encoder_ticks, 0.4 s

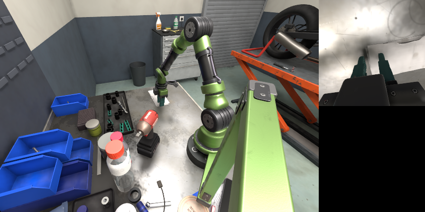R joints 37 30 6 113 -16 38 -84, 337 -220 924, 6 -5 -100, 73 -68 8, 29. Camera 19 423 1459, 36 -70 -62, -89 -45 0
2474,2385,2112,3339,1864,2482,1090,29

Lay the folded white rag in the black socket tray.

2472,2406,2109,3340,1867,2457,1100,26
